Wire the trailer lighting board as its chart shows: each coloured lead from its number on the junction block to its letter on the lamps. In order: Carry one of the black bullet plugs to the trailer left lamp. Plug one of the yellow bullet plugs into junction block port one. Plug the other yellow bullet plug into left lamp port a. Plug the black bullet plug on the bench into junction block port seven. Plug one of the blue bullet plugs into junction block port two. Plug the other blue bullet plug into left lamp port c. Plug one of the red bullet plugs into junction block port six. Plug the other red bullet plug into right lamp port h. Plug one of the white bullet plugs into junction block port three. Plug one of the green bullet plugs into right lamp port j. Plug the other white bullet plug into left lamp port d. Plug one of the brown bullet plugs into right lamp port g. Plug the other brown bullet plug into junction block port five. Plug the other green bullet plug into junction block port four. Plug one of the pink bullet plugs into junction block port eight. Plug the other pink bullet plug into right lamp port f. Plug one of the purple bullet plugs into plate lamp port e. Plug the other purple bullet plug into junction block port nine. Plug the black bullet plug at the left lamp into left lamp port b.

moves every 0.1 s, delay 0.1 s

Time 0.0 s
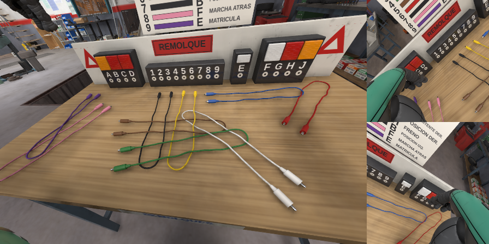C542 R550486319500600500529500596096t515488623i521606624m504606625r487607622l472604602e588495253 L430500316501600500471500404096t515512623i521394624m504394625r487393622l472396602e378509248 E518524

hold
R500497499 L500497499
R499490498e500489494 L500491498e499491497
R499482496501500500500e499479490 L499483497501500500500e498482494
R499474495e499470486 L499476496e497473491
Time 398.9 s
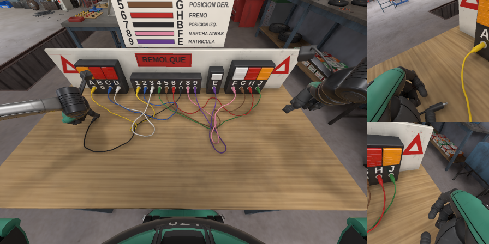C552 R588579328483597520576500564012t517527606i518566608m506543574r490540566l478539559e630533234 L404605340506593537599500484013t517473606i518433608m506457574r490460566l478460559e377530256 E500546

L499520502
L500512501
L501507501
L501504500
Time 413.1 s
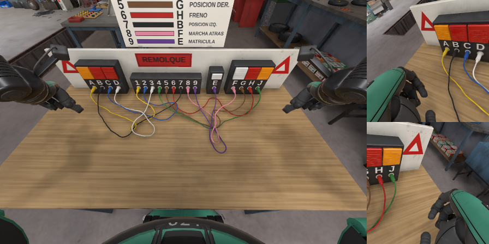C552 R588579328483597520576500565012t517527606i518566608m506543574r490540566l478539559e630533234 L414577327517597520577500436013t517473607i517434608m506456574r490459566l478461559e373533234 E500546

done
